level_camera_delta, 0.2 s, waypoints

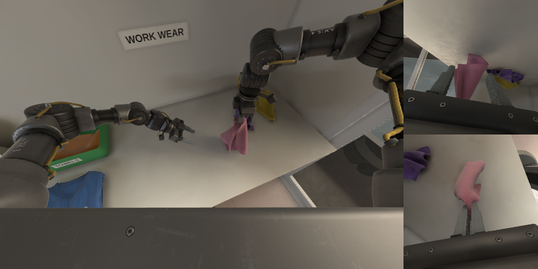R 166 455 389, 0 100 0, 0 0 -100, 5. L -51 598 388, 76 65 0, 0 0 100, 61. Base. Head 0 56. Camera 747, 0 83 56, 100 0 0

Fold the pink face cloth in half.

R484473500500500500499 L499494499500500489500 B500500500
